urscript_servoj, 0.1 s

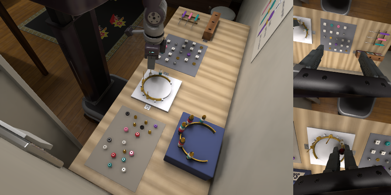R joints -17 18 74 79 -1 8 -2, 327 -107 875, 0 0 -100, -35 94 0, 16. L joints -10 20 8 131 1 21 9, 345 137 1061, 0 0 -100, 0 100 0, 94. Torso joints 831. Base. Camera 518 -566 1398, -22 49 -84, 90 44 3
servoj([-0.2991, 0.3223, 1.2968, 1.3831, -0.0211, 0.1443, -0.0325]) # right
rq_move(211) # right
servoj([-0.1775, 0.3507, 0.1454, 2.2830, 0.0131, 0.3636, 0.1645]) # left
rq_move(0) # left
set_torso([0.831])
set_base([0.000, 0.000, 0.0000])

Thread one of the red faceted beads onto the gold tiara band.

servoj([-0.3002, 0.3441, 1.3015, 1.3675, -0.0247, 0.1317, -0.0279]) # right
rq_move(229) # right
servoj([-0.1778, 0.3492, 0.1456, 2.2847, 0.0130, 0.3626, 0.1648]) # left
set_base([0.000, 0.000, 0.0005])
